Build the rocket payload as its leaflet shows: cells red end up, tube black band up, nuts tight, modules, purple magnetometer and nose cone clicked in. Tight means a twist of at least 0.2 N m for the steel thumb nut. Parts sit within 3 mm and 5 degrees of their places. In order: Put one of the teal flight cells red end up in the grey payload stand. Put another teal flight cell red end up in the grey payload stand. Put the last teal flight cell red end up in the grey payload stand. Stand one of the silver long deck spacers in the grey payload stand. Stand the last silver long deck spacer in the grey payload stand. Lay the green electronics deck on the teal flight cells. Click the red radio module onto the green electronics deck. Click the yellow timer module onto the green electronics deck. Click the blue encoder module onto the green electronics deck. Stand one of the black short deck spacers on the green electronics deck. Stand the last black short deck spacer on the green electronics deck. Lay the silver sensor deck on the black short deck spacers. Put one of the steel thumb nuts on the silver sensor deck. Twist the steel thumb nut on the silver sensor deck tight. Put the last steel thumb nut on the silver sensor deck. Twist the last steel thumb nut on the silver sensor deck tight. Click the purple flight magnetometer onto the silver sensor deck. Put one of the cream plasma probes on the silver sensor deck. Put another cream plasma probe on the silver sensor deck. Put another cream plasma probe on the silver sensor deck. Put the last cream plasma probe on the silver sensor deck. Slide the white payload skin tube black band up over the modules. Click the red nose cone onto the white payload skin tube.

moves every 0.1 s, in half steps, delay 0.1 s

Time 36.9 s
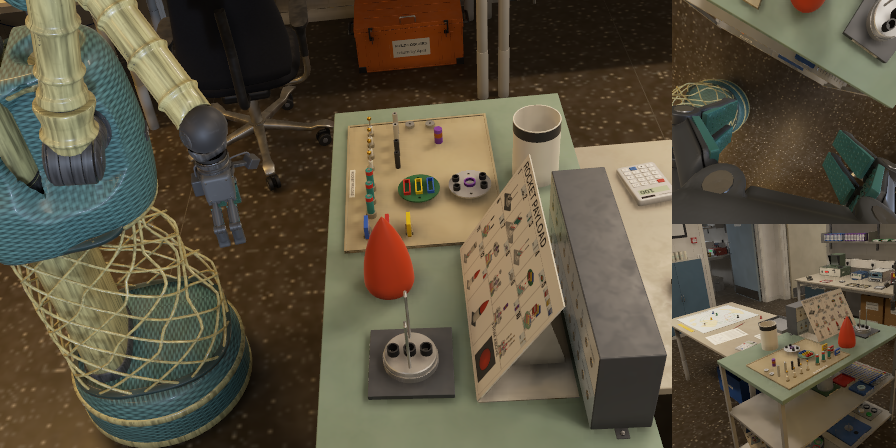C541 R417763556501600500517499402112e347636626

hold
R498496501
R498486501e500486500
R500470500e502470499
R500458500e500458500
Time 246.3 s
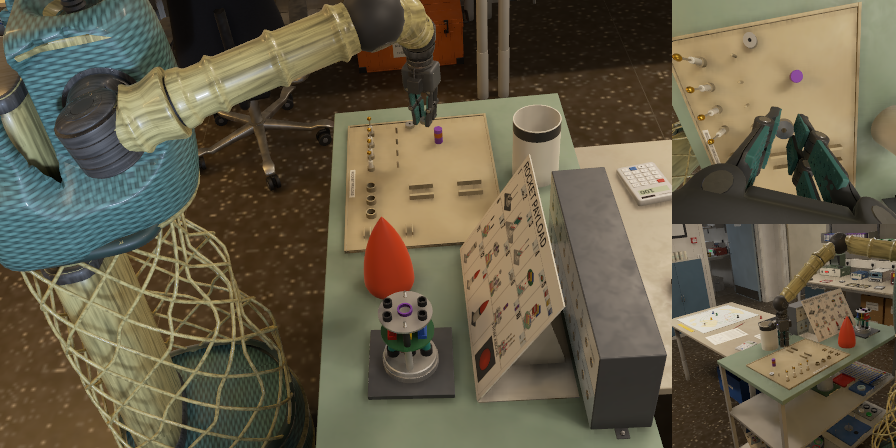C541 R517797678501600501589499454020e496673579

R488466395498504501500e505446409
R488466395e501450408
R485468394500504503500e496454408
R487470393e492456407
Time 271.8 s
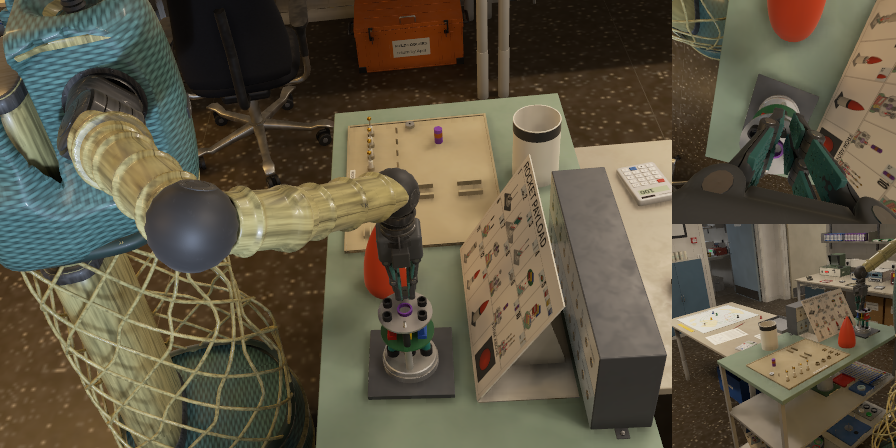C541 R499785526501600500598499482012e437665443

R497510500500604503500e505500503
R497510500501604502500e503506500
R497510500500606500500e503502500
R496510498498604501500e504502502
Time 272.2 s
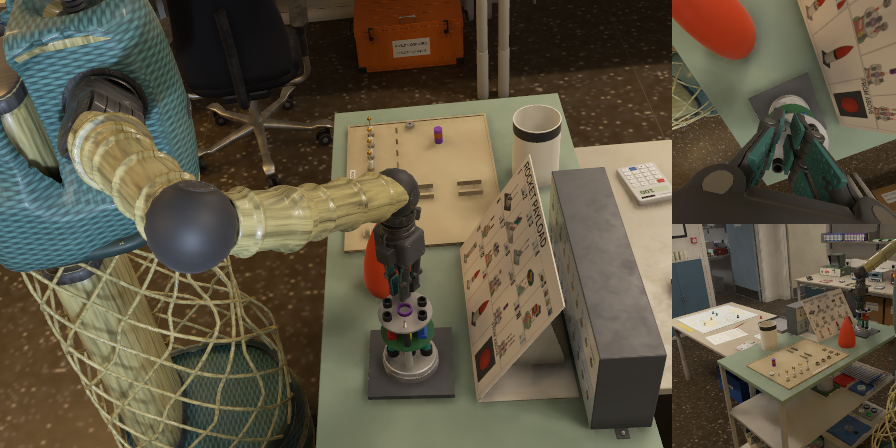C541 R499785526501600500559500419012e437664443

R496510501500604503500e504504502
R496510501501604502500e504504502
R496510501500604500500e504502502
R496510501500604500500e504504502
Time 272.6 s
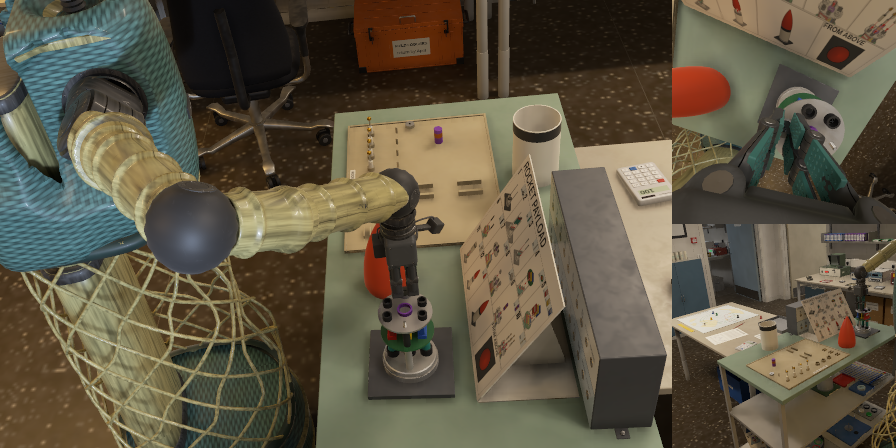C541 R499785525501600500478500403012e437665444

R496510501501604502500e503504500
R496510501501604502500e504504502
R496510501500604503500e504502502
R497510502500604503500e506508501
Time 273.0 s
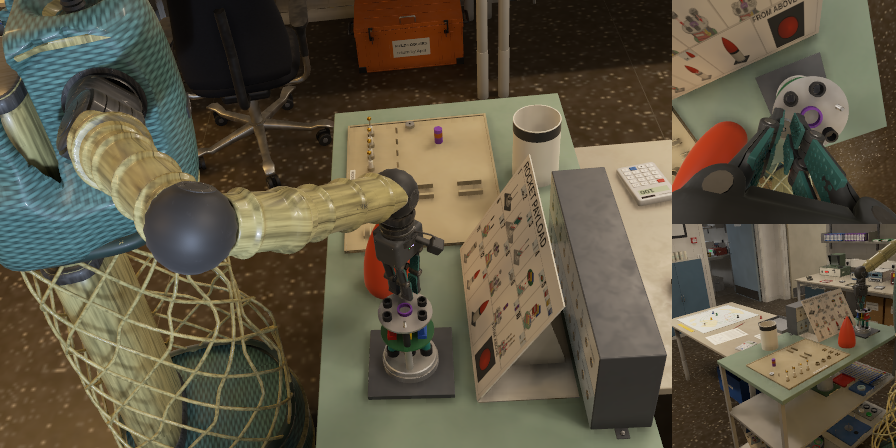C541 R499785525501600500422501437012e437665443

R497512502500604500500e503504500
R497512502500604500500e504502502
R497512502500578500500e503504500
R497510502501538502500
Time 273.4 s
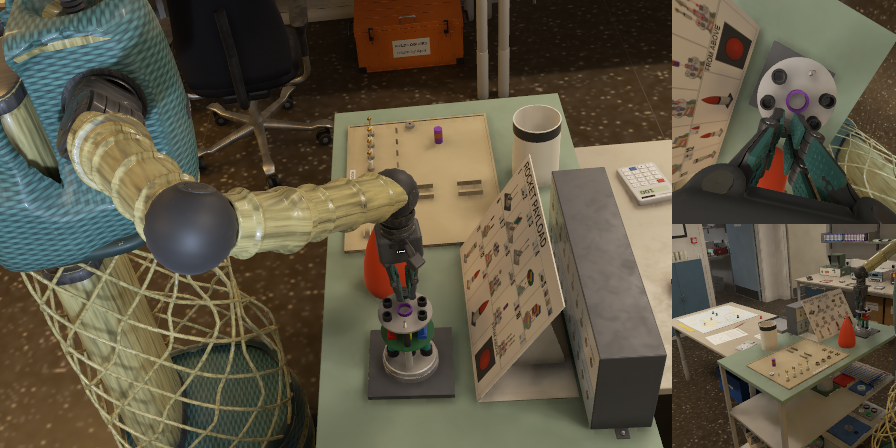C541 R499785525501600500400501506012e437665443

hold
hold
R497502502
R497496502500494500500
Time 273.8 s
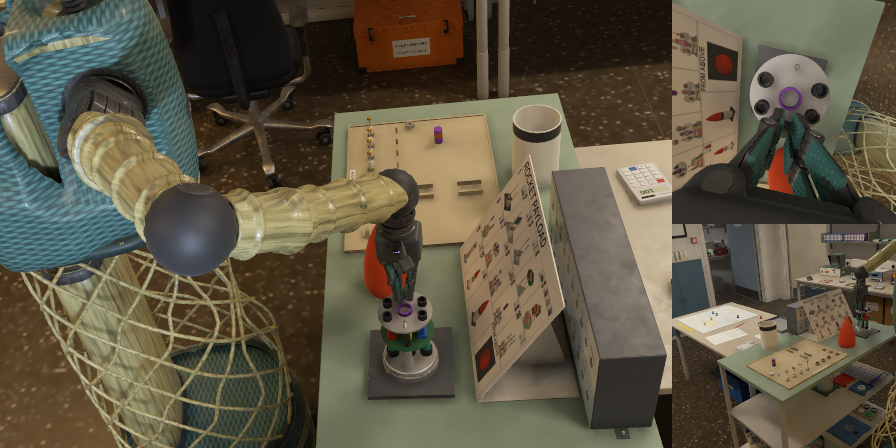C541 R499785525500600500401500515012e437665443

R498494501500458500500
R498494501500422500500e499500498
R498498501500404500500
R500500500500398500500e500502500
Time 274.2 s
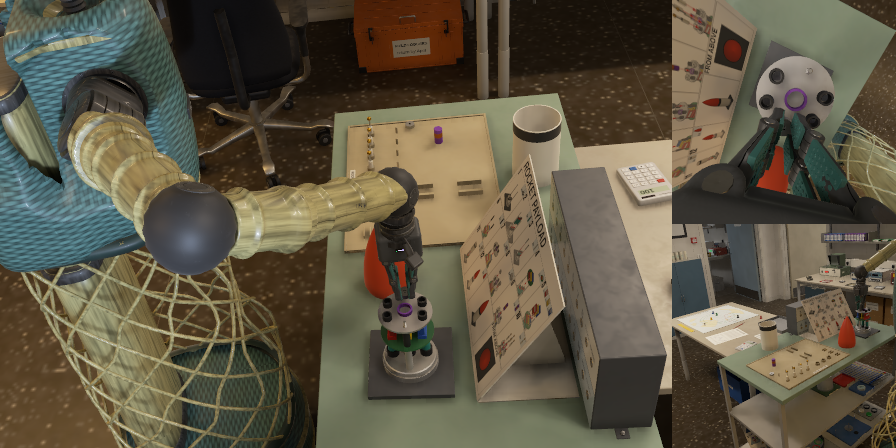C541 R499784526500600500403500476012e436665443

R501500502500398500500
R500500503500398500500e500502500
R498498501500398500500
R500500500500398500500e499504498
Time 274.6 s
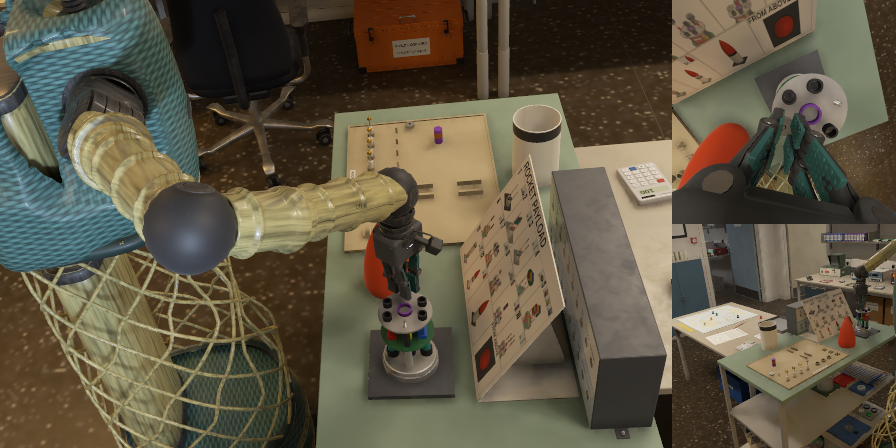C541 R499784526500600500447501415012e436665443

R500500500500398500500
R498500501498400501500e503502500
R500498503500400500500
R500500500500398500500e500502500
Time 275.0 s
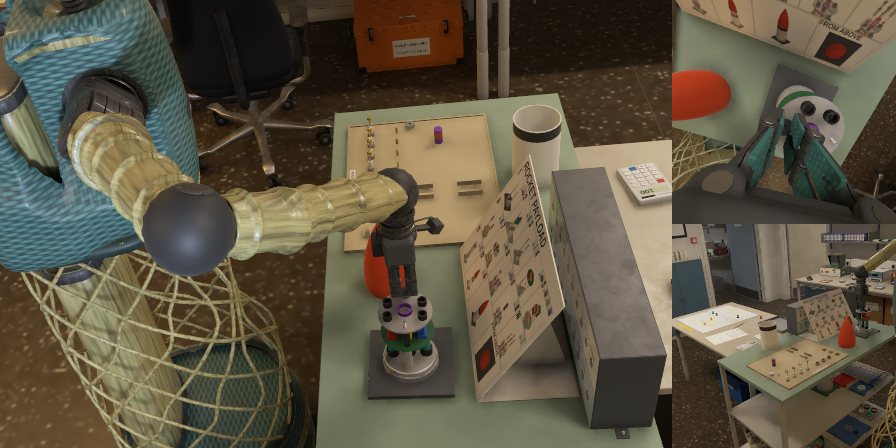C541 R499784525500600500520500402012e436665443

R500498500500398500500
R498500501500398500500e500502500
R500500503500398500500
R498500501500400500500e500502500
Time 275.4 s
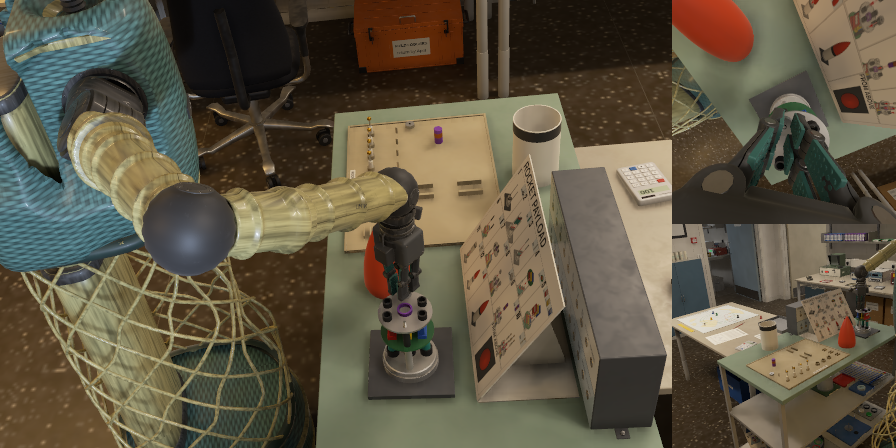C541 R499785525500600500582500443012e436665443

R500498500500400500500
R498500501500398500500e499502498
R500498503500398500500
R498500501500398500500e499504498
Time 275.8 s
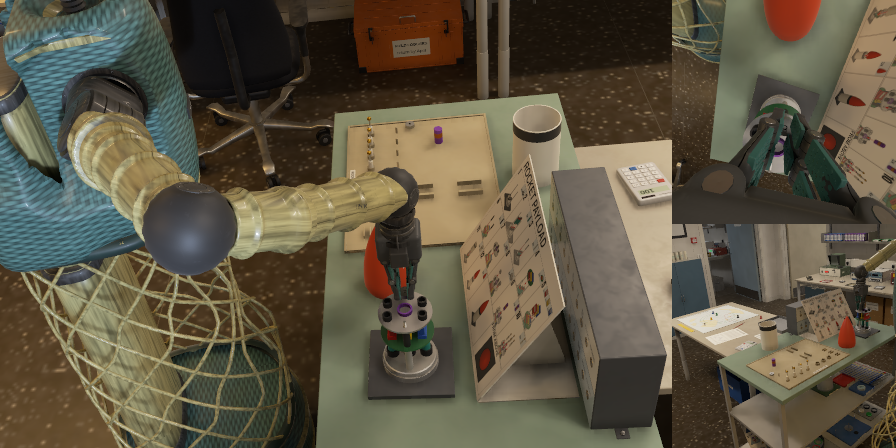C541 R499784525500600500599500515012e436665443

R500498503500398500500
R498500501500398500500e500500500
R498498501500398500500e499504498
R498500501500398500500
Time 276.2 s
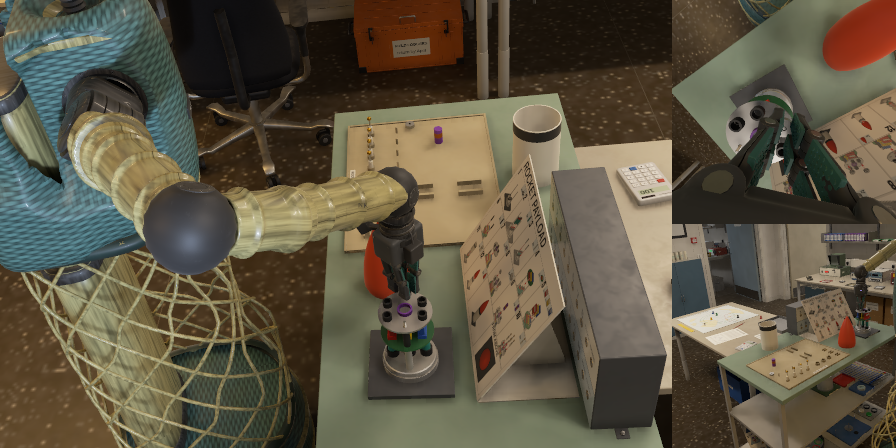C541 R499784525500600500561500579012e436665443

R500500500500400500500e500500500
R501500502500400500500
R500500503500398500500e500504497
R500498503500398500500
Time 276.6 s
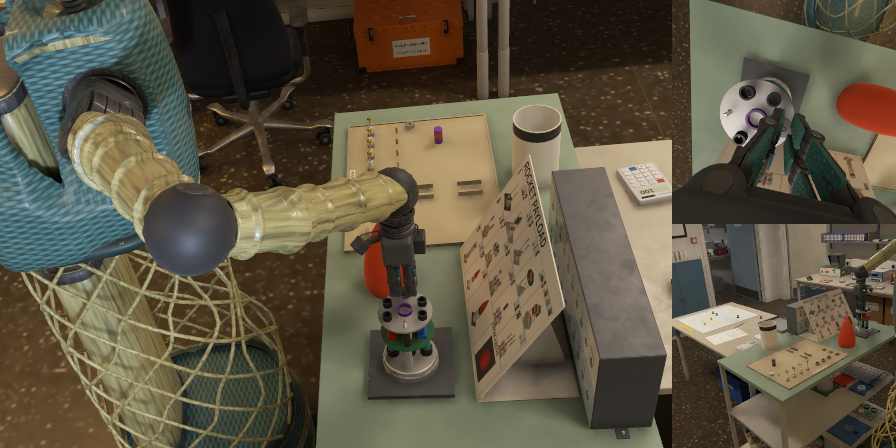C541 R499784526500600500490500599012e437665443

R498504501500418500500
R498510501500458500500e504506502
R498514501500508500500
R500512500500558500500
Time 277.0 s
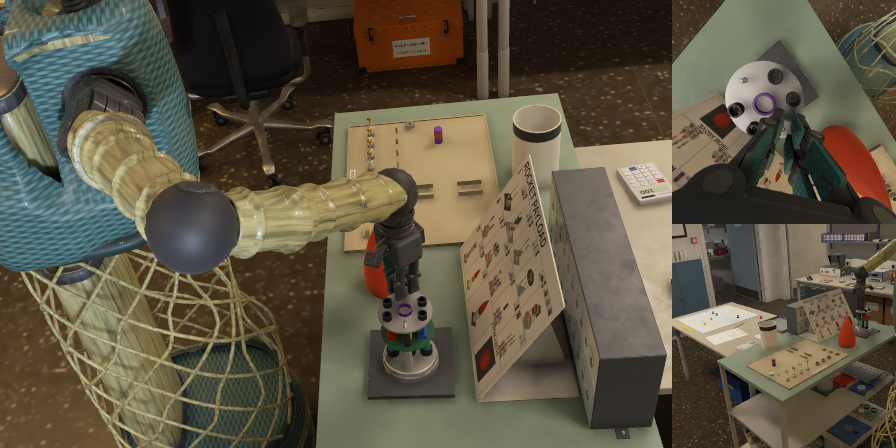C541 R499785526500600500447500585012e437665443

R500512500501590502500e503506500
R500512500501602502500e500510497
R499512498500604500500e502508499
R499512498500604500500e504504502
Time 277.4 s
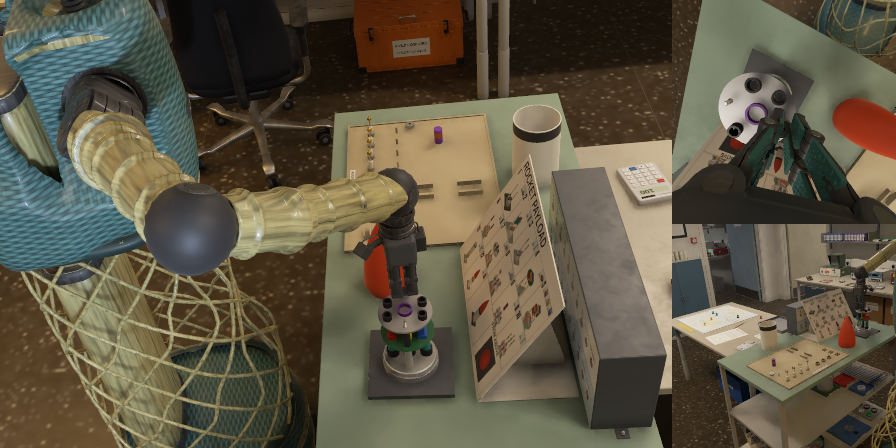C541 R499785526500600500508500600012e437665443

R499512498500604500500e503506500
R499512498500604500500e503506500
R498512497501604502500e503508500
R498512497501606502500e503506500
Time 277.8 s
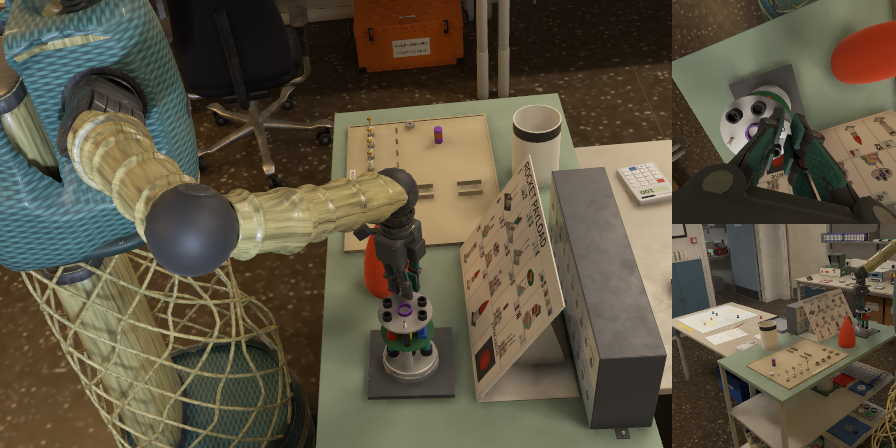C541 R499785526501600500574499567012e437666443

R496512498498606501500e503502500
R496512498498604501500e503506500
R496512498500604500500e503506500
R496512498500604500500e503504500
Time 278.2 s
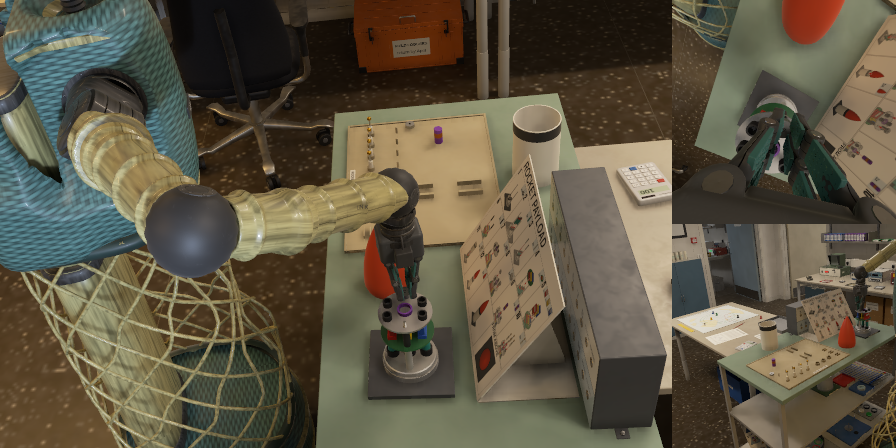C541 R499785526501600500600499497012e437666443

R496512498500604503500e504502502
R496512498500604503500e503506500
R496512498498604501500e504508499
R494512499500604500500
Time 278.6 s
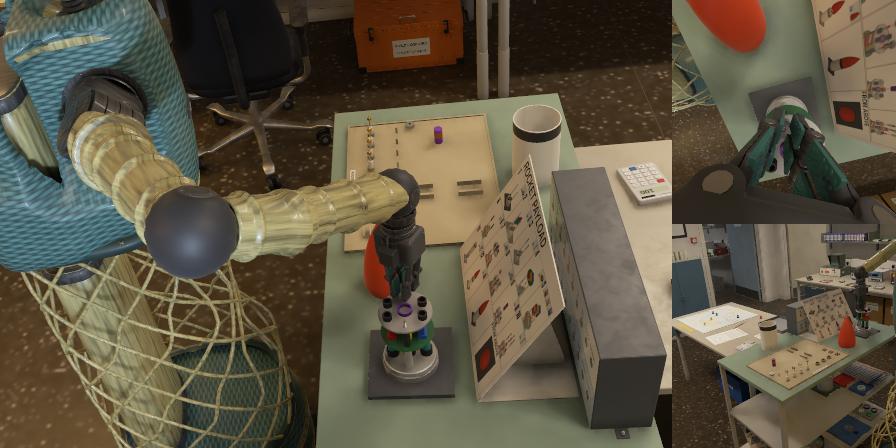C541 R499785526500600500571500429012e437667443

R494512499500606500500
R496512501501606502500e504506502
R496512501500604503500e503506500
R496512501501604502500e504508502
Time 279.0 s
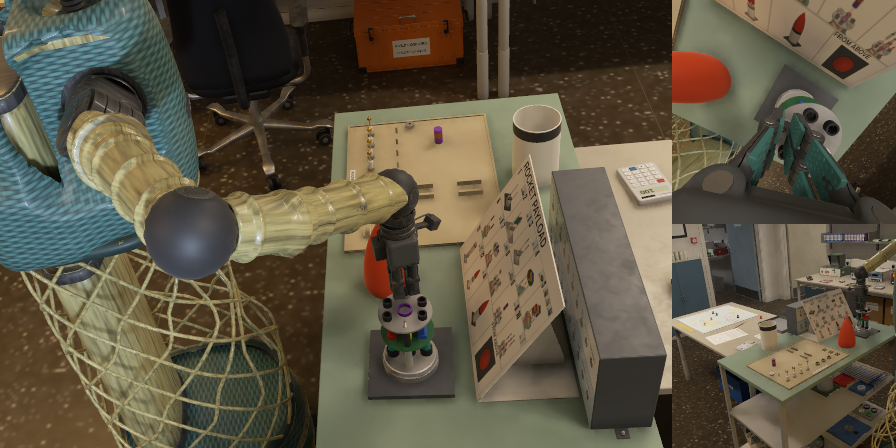C541 R499785525501600500492500400012e436667442

R496512501500604500500e503504500
R494512502500604500500e504504502
R495512504501604502500e504506502
R497512502501604502500e504504502
